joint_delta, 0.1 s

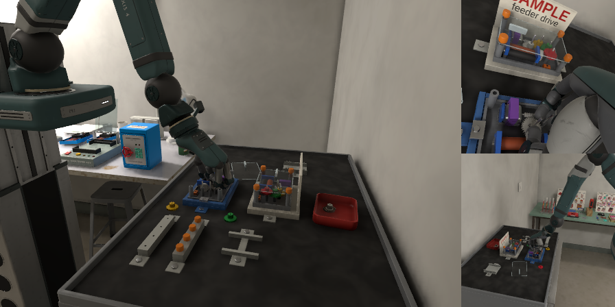R joints 12 38 125 -16 22, 541 -72 20, 2 23 -97, 87 -48 -10, 5, tips 18 32 106, 18 59 108, 7 44 64. Torso joints 788. Base. Camera 711 -655 315, -21 92 -33, 97 23 1

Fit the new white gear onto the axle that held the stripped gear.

R496494505488427501t500499500i500500500m500500500 B500500500
